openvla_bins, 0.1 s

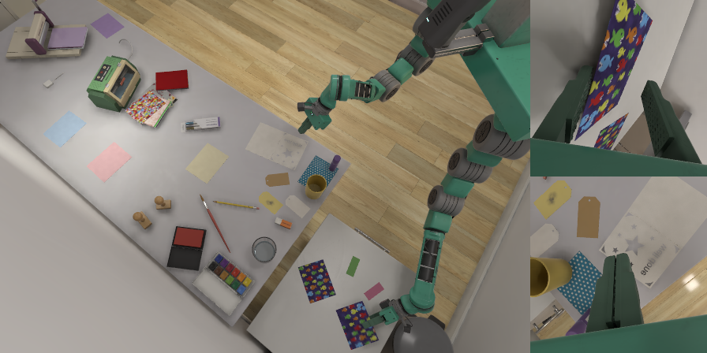R 135 -170 1192, -46 51 73, -40 -85 35, 0. L 406 588 1228, -71 57 42, -54 -4 -84, 55. Base. Camera 2072, 0 -38 -93

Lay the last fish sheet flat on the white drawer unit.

128 128 128 128 128 128 0 136 123 126 130 132 127 135 128 128 128
